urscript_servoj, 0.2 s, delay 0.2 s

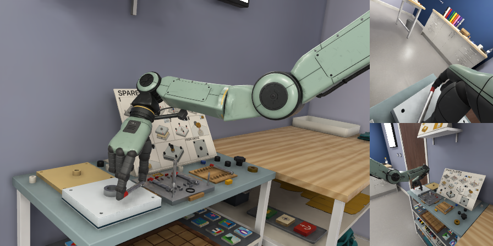R joints -17 42 50 36 -99 -99, 618 287 67, 1 -1 -100, -49 87 -1, 64, tips 19 -1 149, 20 112 150, 8 53 79, -14 50 71. Torso joints 706. Base. Camera -4 691 377, 73 -66 -19, -65 -75 9
servoj([-0.3027, 0.7323, 0.8738, 0.6268, -1.7217, -1.7196])
rq_move(113)
set_thumb([0.019, -0.001, 0.149])
set_index([0.020, 0.112, 0.150])
set_middle([0.008, 0.053, 0.079])
set_ring([-0.014, 0.050, 0.071])
set_torso([0.706])
set_base([0.000, 0.000, 0.0000])

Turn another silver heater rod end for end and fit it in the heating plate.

servoj([-0.2755, 0.5982, 1.2351, 0.5204, -1.7092, -1.2934])
rq_move(145)
set_thumb([0.020, 0.018, 0.150])
set_index([0.021, 0.093, 0.151])
set_middle([0.008, 0.053, 0.076])
set_ring([-0.014, 0.051, 0.068])
